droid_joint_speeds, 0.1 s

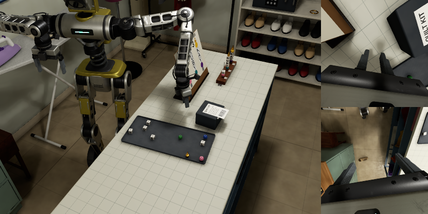R joints 118 29 -95 110 -64 90 -100, 357 -69 332, 0 0 -100, 0 100 0, 110. L joints 66 111 -102 113 -103 58 122, 190 543 67, -5 11 -99, 90 44 0, 30. Torso joints 474. Base. Camera 1460 680 1113, -75 -16 -64, -18 98 -4

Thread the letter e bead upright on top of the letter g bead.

[0.03, 0.00, 0.02, -0.02, 0.03, 0.03, -0.01, 0.00, 0.10, -0.62, 0.18, 0.15, -0.40, 0.48, 0.25, 0.72, -0.017, 0.000, 0.000, 0.00]
